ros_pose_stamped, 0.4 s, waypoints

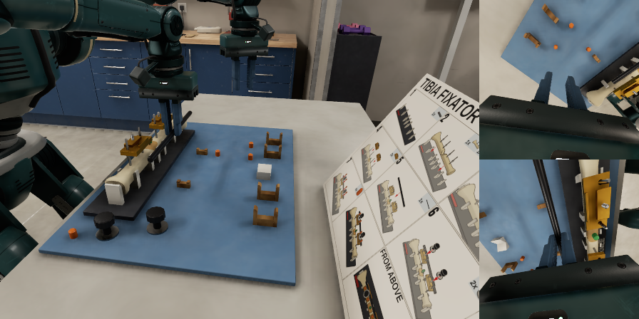R 448 -31 967, 1 1 -100, -100 -1 -1, 10. L 573 163 1023, 0 0 -100, -86 -50 0, 26. Base. Camera 679 -619 1225, -12 87 -47, 99 15 2
right_pose: {position: {x: 0.4485, y: -0.0307, z: 0.9669}, orientation: {x: -0.711, y: 0.703, z: 0.000, w: 0.007}}
right_gripper: {position: 0.0095}
left_pose: {position: {x: 0.5730, y: 0.1630, z: 1.0226}, orientation: {x: -0.867, y: 0.498, z: -0.001, w: 0.000}}
left_gripper: {position: 0.0261}
base: {forward: 0.0000, left: 0.0000, turn_left: 0.000}

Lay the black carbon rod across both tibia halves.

right_pose: {position: {x: 0.3900, y: -0.0002, z: 0.9889}, orientation: {x: -0.709, y: 0.705, z: 0.002, w: 0.004}}
right_gripper: {position: 0.0000}
left_pose: {position: {x: 0.5730, y: 0.1631, z: 1.0225}, orientation: {x: -0.867, y: 0.498, z: -0.001, w: 0.001}}
